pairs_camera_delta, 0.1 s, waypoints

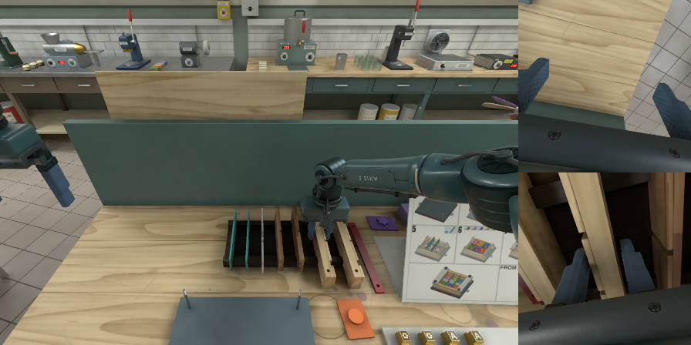R 164 170 689, 0 82 58, -100 0 0, 33. L -372 41 405, 0 80 59, -100 0 0, 110. Base. Head 0 36. Camera 586, 0 -81 -59

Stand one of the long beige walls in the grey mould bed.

R: position x=+0 y=+0 z=+0 rotation rx=+0.6 ry=-0.2 rz=-0.1 grip=-33 | L: position x=+0 y=+0 z=+0 rotation rx=-0.4 ry=+0.0 rz=+0.0 | base forward=+0 left=+0 turn_left=+0.0 | head pan=+0.2 tilt=-0.4
